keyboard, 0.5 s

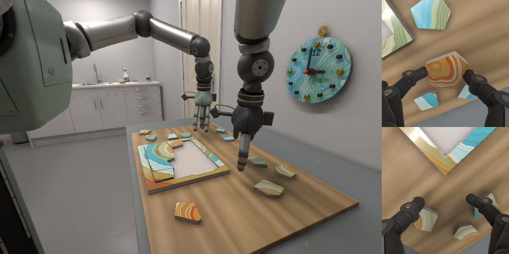R 134 227 422, -3 100 9, 29 -7 95, 60, tips 0 -40 145, 23 102 130, 0 38 147, -23 102 130. L 52 226 746, -1 100 6, 19 -6 98, 49, tips 0 35 145, 23 -91 137, 0 -32 147, -23 -91 138. Base. Camera 305, -1 31 95, 100 2 0

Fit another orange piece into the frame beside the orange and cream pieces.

R> d95 f5 w7 k3 e54 j1 L> a35 s66 e58 j5 x15
